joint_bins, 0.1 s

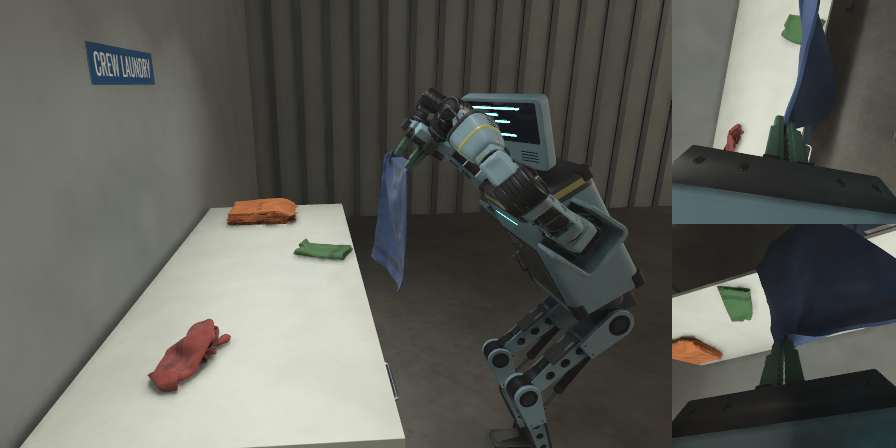R joints 163 25 -79 85 94 -103 -118, 532 -121 1255, 58 0 -82, 2 100 1, 5. L joints 154 30 -71 89 98 -91 -30, 534 92 1248, 54 -35 -77, -82 0 -57, 4. Torso joints 327. Base. Camera 825 1446 1489, -4 -95 -29, -100 5 -2

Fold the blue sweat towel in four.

128 128 128 128 128 128 128 10 128 128 128 128 128 128 128 13 128 128 128 128
